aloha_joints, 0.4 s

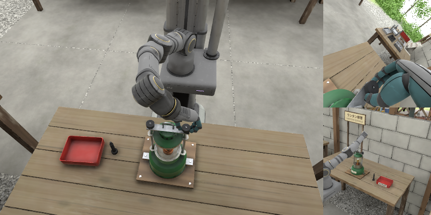R joints 28 61 80 38 -26 100 -77, 550 56 292, 0 0 -100, -12 99 0, 23, tips 13 21 105, 18 57 106, 4 56 105. Torso joints 475. Base. Camera 907 44 868, -59 -11 -80, -15 99 -2
[0.482, 1.067, 1.390, 0.664, -0.459, 1.749, -1.335, 0.28, 0.013, 0.021, 0.105, 0.018, 0.057, 0.106, 0.004, 0.056, 0.105, 0.475, 0.000, 0.000, 0.000]

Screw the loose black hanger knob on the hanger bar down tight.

[0.342, 1.109, 1.358, 0.449, -0.493, 1.903, -1.465, 0.06, 0.016, 0.045, 0.096, 0.017, 0.038, 0.100, 0.003, 0.048, 0.102, 0.475, 0.000, 0.000, 0.000]
